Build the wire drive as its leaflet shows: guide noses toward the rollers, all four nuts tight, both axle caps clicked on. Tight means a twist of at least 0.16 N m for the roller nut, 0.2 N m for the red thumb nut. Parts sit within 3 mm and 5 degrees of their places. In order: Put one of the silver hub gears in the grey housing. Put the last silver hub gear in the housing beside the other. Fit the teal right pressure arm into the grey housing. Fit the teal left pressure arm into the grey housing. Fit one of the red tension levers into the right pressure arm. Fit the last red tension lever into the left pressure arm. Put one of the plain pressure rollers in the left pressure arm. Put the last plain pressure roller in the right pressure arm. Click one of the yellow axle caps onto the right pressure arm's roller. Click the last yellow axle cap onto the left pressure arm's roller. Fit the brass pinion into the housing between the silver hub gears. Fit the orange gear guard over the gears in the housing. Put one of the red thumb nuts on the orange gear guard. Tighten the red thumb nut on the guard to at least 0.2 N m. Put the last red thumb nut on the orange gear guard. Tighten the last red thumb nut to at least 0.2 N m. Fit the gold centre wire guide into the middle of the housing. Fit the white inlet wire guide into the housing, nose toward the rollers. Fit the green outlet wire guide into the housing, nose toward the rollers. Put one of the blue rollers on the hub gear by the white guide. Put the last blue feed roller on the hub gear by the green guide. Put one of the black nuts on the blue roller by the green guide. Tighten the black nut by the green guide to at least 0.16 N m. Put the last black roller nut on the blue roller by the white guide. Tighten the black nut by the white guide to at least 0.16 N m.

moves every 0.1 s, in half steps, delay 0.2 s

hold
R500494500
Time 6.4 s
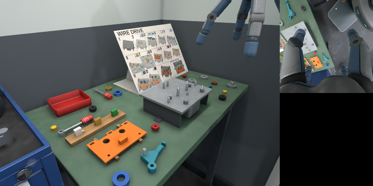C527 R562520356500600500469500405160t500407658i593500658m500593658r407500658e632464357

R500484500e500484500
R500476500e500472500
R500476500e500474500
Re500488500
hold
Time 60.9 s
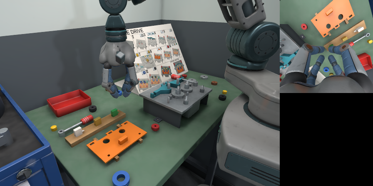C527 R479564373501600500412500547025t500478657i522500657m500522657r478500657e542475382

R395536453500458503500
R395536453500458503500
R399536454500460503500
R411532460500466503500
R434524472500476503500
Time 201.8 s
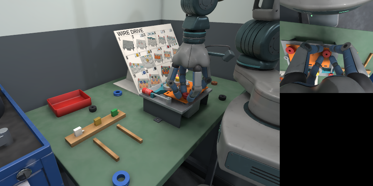C527 R538564374500600500403500474033t500474657i526500657m500526658r474500657e597460390

R502498499501378502500
R499500498501378502500e500500497
R497500500500380500500
R503500500500380500500
R498500501500378500500e502502499
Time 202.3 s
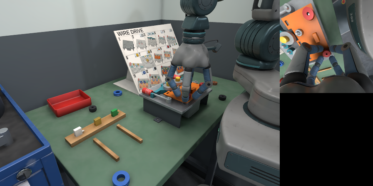C527 R538564374500600500478500403033t500474657i526500657m500526658r474500657e597460390

R498500501500378500500
R503498500501380502500
R500500500501380502500e500498497
R499500498500382500500
R502500499500398500500
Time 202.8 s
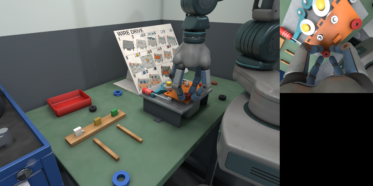C527 R538564374500600500576500435033t500474657i526500657m500526658r474500657e597460390

R498500501500420500500t500505500i496500500m500494499r505500500
R498500501500454500500
R502498499500482500500t500505500r505500500
Rt500505500i496500500m500495500r505500500
R500500500500506500500t500500501i496500500m500501500r505500500
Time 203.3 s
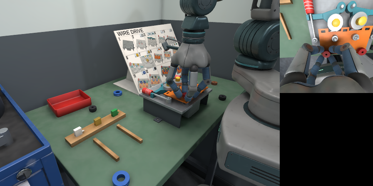C527 R538564374500600500600500499025t500478657i523500657m500522657r477500657e596460390

R500500500500526500500t500499500r500500499
R500502500500550500500t500506497i494500497m500491496r509500496
R500502500500582500500t500518491i478500488m500474487r525500486
R500500500500608500500t500527484i464500475m500462475r538500474e504502489
R500500500500620500500t500528482i461500471m500460471r541500470
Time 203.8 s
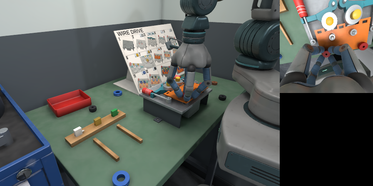C527 R538564374500600500597500475021t500480657i520500657m500520657r480500657e596460390

R501498502500622500500
R500498500500620500500t500527483i462500472
R500498500500620500500
R500498500500622500500r539500470e503502487
R500498500500622500500
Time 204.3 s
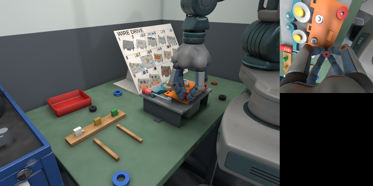C527 R538564374500600500515500401018t500482656i519500656m500519657r482500657e597460388

R500498500500622500500
R500498500500620500500
R500498500500622500500
R500498500500622500500e498500504
R500498500499622498500
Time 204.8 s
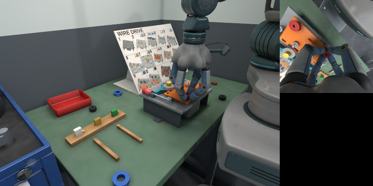C527 R538564374500600501419500441018t500482656i519500656m500519657r482500657e598460385

R498498501499620498500
R500498500500622500500
R498498501500622500500e500498503
R498498501500622500500
R498498501500620500500
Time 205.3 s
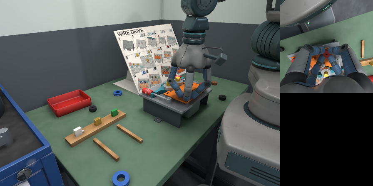C527 R538564374500600500410500545018t500482656i519500656m500519657r482500657e598461386

R498498501501622502500e501500504
R498498501501622502500
R498498501498622501500
R498498501498622501500
R498498501500622500500m501460470e500498503
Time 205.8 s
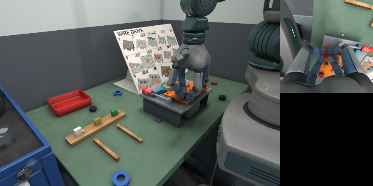C527 R538565374500600500498500600018t500482656i519500656m500519657r482500657e598461386

R498498501500618500500
R500498503500602500500
R501498502501580502500
R500498503500546500500
R500498503500518500500
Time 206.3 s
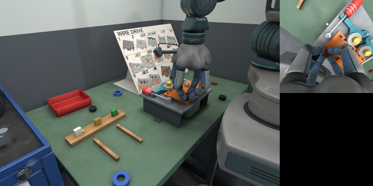C527 R538565374500600500580500560018t500482656i519500656m500519657r482500657e598461385

hold
hold
Rt500520488i470500481m501468479r532500479
R501498502500494500500t500507497i489500495m500488495r512500495
R501498502500474500500t500499500i501500500m500501500r499500500
R498498501500450500500t500497500i503500500m500503500r497500500
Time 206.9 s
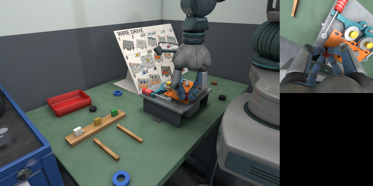C527 R538565374500600500584500554018t500482656i519500656m500519657r481500657e598461385

R498500501500418500500t500496499i504500499m500505499r496500499
R500500500500392500500r497500499
R500500500500380500500t500498500i502500500
R500500500500380500500m500501500r498500500
R500500500500380500500t500498501i502500501m500501501r498500500
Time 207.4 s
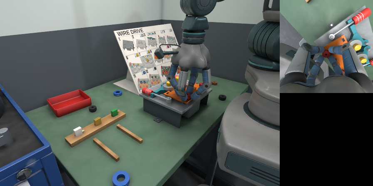C527 R538564374500600500534500594029t500477656i523500656m500524656r476500657e597460387

R500500500500378500500i502500501m500501501
R500500500500378500500t500498501i502500501m500501501
R500500500500378500500r499500501
R502500499500380500500m500501500
R500500500502380499500e499500496
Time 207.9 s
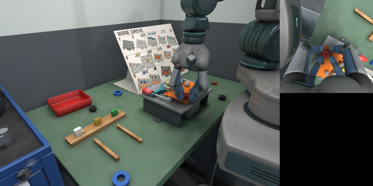C527 R538564374500600500432500574033t500474657i525500657m500526657r474500657e597460390

R500500500502378499500
R502500499500378500500
R500500500500378500500e502500499
R498500501500380500500
R502500499500380500500
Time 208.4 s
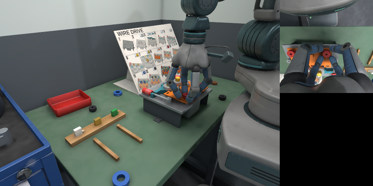C527 R538564374500600500403500474034t500474658i526500657m500526657r474500658e597460390

R500500500500378500500e499500498
R500500500500378500500
R503498500501380502500
R498500501501380502500e502500499
R498502501502378499500
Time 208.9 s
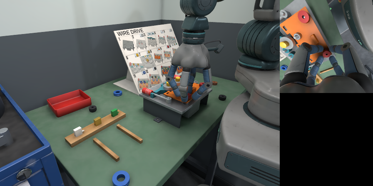C527 R538564374500600499478499403034t500474658i526500657m500527657r474500658e597460390

R502500499500378500500
R499500498500378500500e502500499
R500500500500380500500
R503498500500382500500
R498500501500398500500
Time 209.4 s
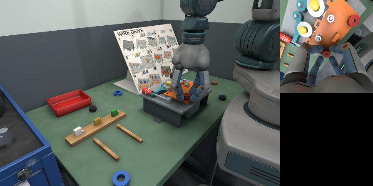C527 R538565374500600500576500435034t500474658i526500657m500527657r474500658e596460389

R498502501500420500500t500505500i495500500m500496500r506500500
R500500500501454502500
Rt500505500i495500500m500496500r506500500
R500500500500498500500t500505500i495500500m500496500r506500500
R500500500500506500500t500506500i495500500m500496500r501500499
